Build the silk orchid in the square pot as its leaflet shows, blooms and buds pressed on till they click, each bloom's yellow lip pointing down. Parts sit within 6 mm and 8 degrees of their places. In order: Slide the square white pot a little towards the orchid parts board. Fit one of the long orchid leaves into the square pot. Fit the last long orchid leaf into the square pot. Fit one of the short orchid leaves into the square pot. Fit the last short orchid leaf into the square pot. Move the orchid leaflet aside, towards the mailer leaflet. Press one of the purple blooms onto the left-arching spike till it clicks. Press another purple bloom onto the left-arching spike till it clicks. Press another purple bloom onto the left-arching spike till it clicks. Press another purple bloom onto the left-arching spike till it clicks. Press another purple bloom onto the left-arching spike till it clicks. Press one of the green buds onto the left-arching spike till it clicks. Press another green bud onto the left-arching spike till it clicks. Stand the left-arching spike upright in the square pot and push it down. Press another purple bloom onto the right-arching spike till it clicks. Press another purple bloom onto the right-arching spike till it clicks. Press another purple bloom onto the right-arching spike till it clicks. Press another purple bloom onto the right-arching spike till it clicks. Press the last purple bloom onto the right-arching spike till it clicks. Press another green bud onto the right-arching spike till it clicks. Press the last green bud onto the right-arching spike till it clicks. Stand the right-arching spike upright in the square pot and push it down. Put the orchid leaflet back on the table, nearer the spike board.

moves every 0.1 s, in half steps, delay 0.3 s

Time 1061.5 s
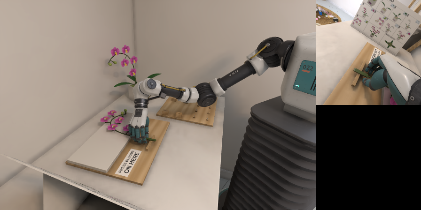C528 R491628407517598490474494404021t515529625i521565625m504565625r487565622l472567609e564592452

hold
R503496500t500506500i500496500m500495500r500494500l500494500
Rt500505500i500496500m500495500r500494500l500494500
Rt500505500i500496500m500495500r500494500l500494500
Rt500505500i500496500m500495500r500494500l501494500
Rt500501500i500499500m500495500r500495500l501495500
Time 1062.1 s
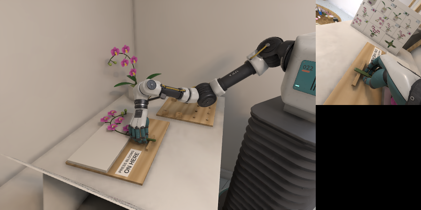C528 R491628407517598490474494404010t515535625i521560625m504560625r487559622l472561609e564592452

Rt500503499m500499500r500498500
Rt500508497i500496499m500500499
Rt501514495i500493498m500499498
Rt501515495i499491497
Rt501513495m500498499l500498499
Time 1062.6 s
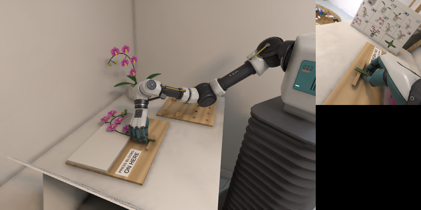C528 R491628407517598490474494404003t515538625i521559626m504553625r487551622l472554610e564592452

Rt501511496i499491497r500499500
hold
Ri500490496
Rl501499500
Rt500505498i500495498
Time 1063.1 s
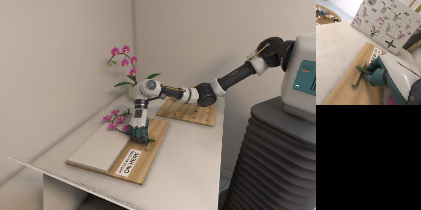C528 R491628407517598490474494404000t516543623i520558626m504552624r487551622l472553609e564592452

Rt499500500i500501500l499500500
Rt500498500i500503500m500502500r500503500l500502500
Rt500496500i499504500m500505500r500505500
Rt500490500i499508500m500511501r500511500l500513500
Rt500489500i500507500m500510501r501508499l500509500
Ri501504500m500507501r500509500l500507500
Rt500496501i501499500m500503501l500504500
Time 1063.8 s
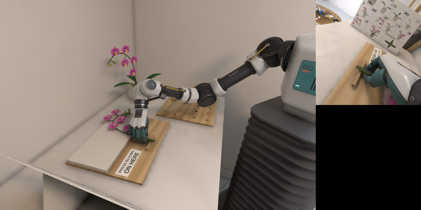C528 R491628407517598490474494404007t516537624i520563625m504557624r487556622l472557609e564592452

hold
Ri500498500l500503500
Rm500501500
hold
hold
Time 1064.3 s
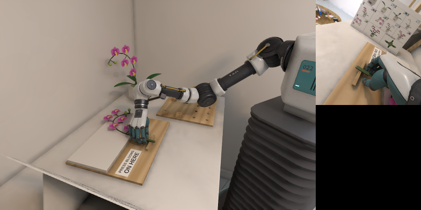C528 R491628407517598490474494404021t515529625i521565625m504565625r487565622l473567609e564592452

R503484500
R504472499
R503466500
R504468499
R503472500
R501478499
R501486499
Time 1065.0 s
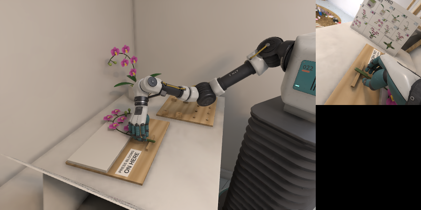C528 R491623407517598490474494404021t515529625i521565625m504565625r487565622l473567609e563591453

hold
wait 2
Rt500499500i500502501m500499500
Rt499490502i499512503m500493496r500496497l500499500
R503496500t499476502i497526502m501480476r502481484l503487494
Rt500466499i495534498m502479459r503474463l507474479
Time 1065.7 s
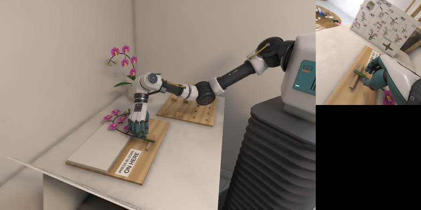C528 R491621407517598490474494404021t515529625i521565626m504565625r487565622l473567609e563591453

Rt500469496i495528495m502488462r502482453l506474461
Ri497515496m501500476r501494466l503488461
Rm500501489l500498474
Rr500502495l500500492
Rr500501496l500500496
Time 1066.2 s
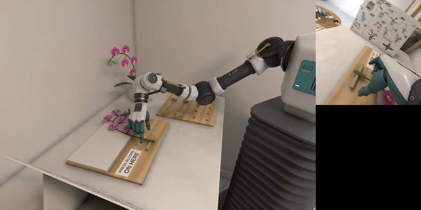C528 R491621407517598490474494404067t515490624i515603625m506543580r490539572l479538571e563591453

Rm500500499l500500498
hold
R501490501501502501500t501515502i500491502l500500499
R497478508500510503500t501518502i500489502
R491468514501522504500t500515501i500487501
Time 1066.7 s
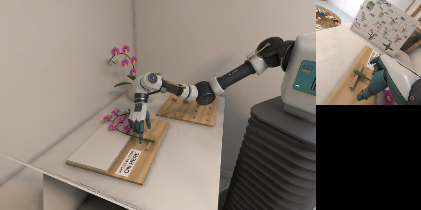C528 R491621407517598490474494404072t515488623i515606624m506543575r490540566l479539560e563591453

R486468522501534504500t500511500i500489500
R483472525500540506500t500512500i500490500
R480478528500542506500t500513500i500489500
R480482528500542506500t500512500i500489500
R478486527501542507500t500509500i500489500
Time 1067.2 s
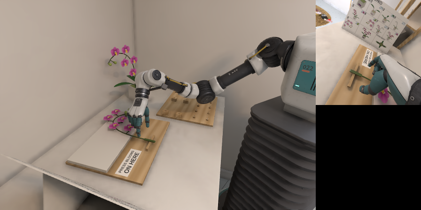C528 R488615411512599488455494411040t515510625i515587626m506544574r490540566l478539560e565591459

R480488528501542507500t500508500i500488500
R481488527501542507500t500500499i500496499
R480488528501542507500t500506498i500492498m500500498r500500498l501500498
R480490528503544506500t500499500i500498500m500501500r500501500l501500500
R478490527503544506500t500505500i500494500m500500499r500500499l500500499
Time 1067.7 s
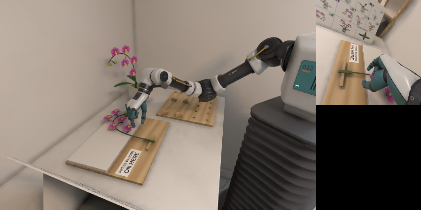C528 R482613418502599486427492432018t515524625i515570626m506543574r490540566l478539560e569593466

R480492525501542507500t501508499i501492499m500500497r500501498l500500498
R480492525501542507500t500501500i500499500m500500501r500500501l500500501
R481494527501542507500t500501500i500499500r500500501l500500501
R481494527501542507500t499497501i499504501m500500502r500500502
R480494525503542506500m500500501
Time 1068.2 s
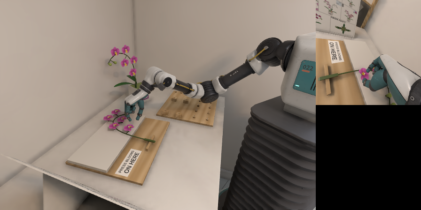C528 R476611425492599488408488463008t516530623i516563624m506544572r490541564l479539558e572595466

R480496525501542504500
R478496527503544506500
R478496527501542507500
R480498525501542507500
R481498524503540506500
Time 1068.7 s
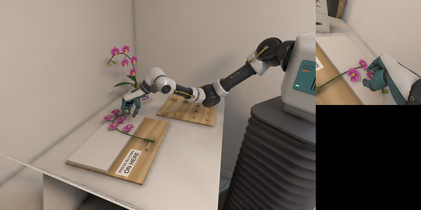C528 R470611432484599493401484497013t515527624i515566625m506544574r490541566l479539559e572598459

R484500521503538506500
R486500517501530504500
R490504513501522504500
R494504508501516501500
R499502504501508501500
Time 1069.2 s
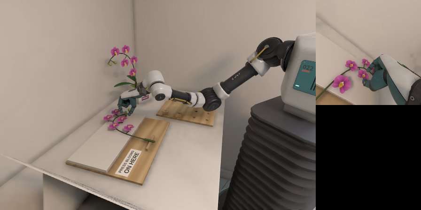C528 R464611438479598500406480529013t515527624i515567625m506544574r490541566l479539559e570599451

hold
R503496500
hold
hold
R499506499500500497500
R494520500503500494500
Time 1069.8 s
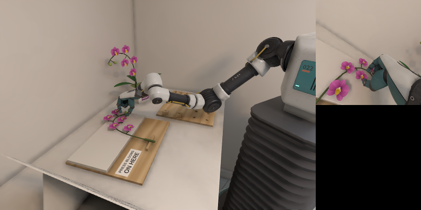C528 R463612440478597502409478535013t515527624i515567625m506544574r490541566l479539559e570599449

R492530500503500489500
R492530500504498484500
R493522499504498487500
R499516499
R501508499501500499500
hold
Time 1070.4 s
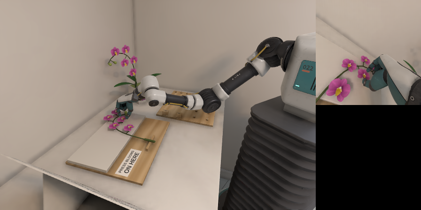C528 R461619440486599504407485534013t515527624i515567625m506544574r490541566l479539559e567597445

hold
R503496500t500504500i500496500
Rt500506500i500495500
Ri500494500
Rt500505500i500494500
